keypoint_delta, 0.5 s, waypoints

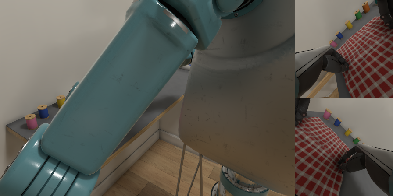R -123 446 699, -1 100 0, -84 -1 55, 0, tips 16 44 124, 24 53 125, 3 46 124. L -231 446 533, -1 100 1, 84 1 -55, 0, tips 16 -45 125, 21 -53 125, 4 -47 125. Base. Camera 461, 1 47 88, 100 -3 0

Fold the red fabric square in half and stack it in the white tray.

R500502501501501499501501499t504535480i495478489m503489494 L499503501t505465479i498523488m502513492 B500500500
